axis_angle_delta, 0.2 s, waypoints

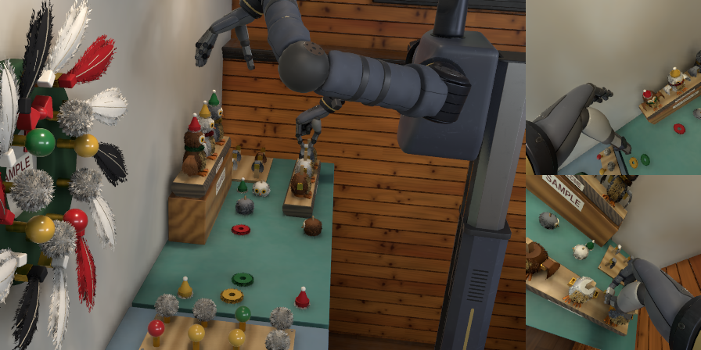R 402 -353 139, 0 -5 -100, 100 5 0, 3, tips 15 34 124, 16 58 125, 7 45 62, -10 43 56, -22 42 51. L 553 134 482, 0 0 -100, -100 0 0, 96, tips 15 12 123, 21 -106 124, 4 -106 125, -13 -107 122, -28 -104 102. Base. Camera 198 1539 775, 16 -91 -37, -98 -20 5

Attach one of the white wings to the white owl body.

right position: -0.4 0.4 -0.7; rotation: 0.38 0.83 0.41 0.3; gripper: 0.0; thumb: 0.1 1.2 -0.4; index: 0.2 -1.2 -0.4; middle: 0.0 0.0 0.1; ring: 0.0 0.0 0.0; little: 0.0 0.0 0.0
left position: 0.1 0.0 0.0
base: 0.0 0.0 0.1
